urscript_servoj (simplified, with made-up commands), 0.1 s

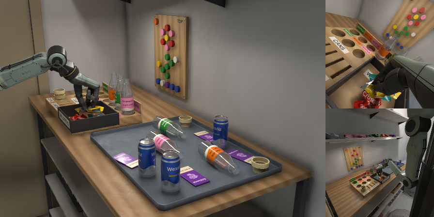R joints 59 -9 118 20 -79 -32, 358 -300 70, -1 1 -100, 90 -43 -1, 0, tips 19 46 150, 31 59 150, 8 60 151, -13 52 67. Torso joints 693. Base. Camera -825 -1163 523, 87 38 -31, 40 -92 0
servoj([1.0277, -0.1488, 2.0680, 0.3428, -1.3785, -0.5531])
rq_move(255)
set_thumb([0.019, 0.046, 0.150])
set_index([0.031, 0.059, 0.150])
set_middle([0.008, 0.060, 0.151])
set_ring([-0.013, 0.052, 0.067])
set_torso([0.693])
set_base([0.000, 0.000, 0.0000])

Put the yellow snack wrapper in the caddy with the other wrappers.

servoj([1.0818, -0.1593, 2.0199, 0.3787, -1.3309, -0.6320])
set_thumb([0.021, 0.066, 0.142])
set_index([0.029, 0.051, 0.147])
set_middle([0.007, 0.050, 0.146])
